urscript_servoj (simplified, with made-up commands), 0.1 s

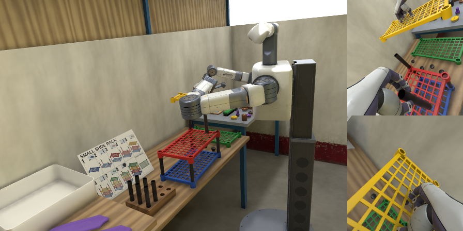R joints 32 71 -19 102 66 -72 17, 550 -449 352, 0 0 -100, 100 1 0, 33, tips 16 11 124, 15 74 124, 6 45 63, -10 43 56, -22 42 51. L joints 84 26 -82 124 60 -73 51, 418 -48 360, 0 0 -100, -65 76 0, 14, tips 15 -31 124, 24 -61 125, 6 -59 125, -10 -42 56, -22 -41 51. Torso joints 707. Base. Camera 50 1474 848, 33 -89 -30, -94 -32 -10
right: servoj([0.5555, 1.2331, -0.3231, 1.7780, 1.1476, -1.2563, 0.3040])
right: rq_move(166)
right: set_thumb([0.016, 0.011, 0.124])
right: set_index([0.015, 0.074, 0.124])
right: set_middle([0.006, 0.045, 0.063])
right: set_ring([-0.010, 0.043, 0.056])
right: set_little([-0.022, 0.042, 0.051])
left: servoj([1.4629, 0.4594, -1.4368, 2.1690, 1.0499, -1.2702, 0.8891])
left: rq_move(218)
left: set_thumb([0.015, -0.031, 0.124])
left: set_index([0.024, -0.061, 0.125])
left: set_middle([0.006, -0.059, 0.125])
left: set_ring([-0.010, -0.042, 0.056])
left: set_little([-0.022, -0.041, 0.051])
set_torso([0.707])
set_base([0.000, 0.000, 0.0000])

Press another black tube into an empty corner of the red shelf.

right: servoj([0.5573, 1.2340, -0.3219, 1.7789, 1.1500, -1.2587, 0.3044])
right: rq_move(206)
right: set_thumb([0.016, 0.028, 0.122])
right: set_index([0.017, 0.060, 0.122])
right: set_middle([0.006, 0.045, 0.062])
right: set_ring([-0.010, 0.044, 0.055])
right: set_little([-0.021, 0.041, 0.051])
left: servoj([1.4656, 0.2619, -1.4777, 2.1095, 0.9676, -1.3293, 1.0502])
left: rq_move(255)
left: set_thumb([0.016, -0.046, 0.119])
left: set_index([0.022, -0.053, 0.122])
left: set_middle([0.006, -0.052, 0.122])
left: set_ring([-0.011, -0.042, 0.057])
left: set_little([-0.021, -0.041, 0.051])
set_base([0.000, 0.000, 0.0001])
